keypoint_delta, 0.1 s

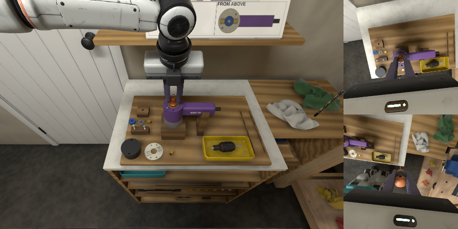R 374 171 257, 0 100 0, 100 0 0, 33. L 5 354 342, 0 98 21, 100 0 -1, 19. Base. Head 0 52. Camera 561, 0 79 62, 100 0 0

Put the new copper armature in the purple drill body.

R500499500532501500467501500 L500504500481500500519499500 B500500500 E500499
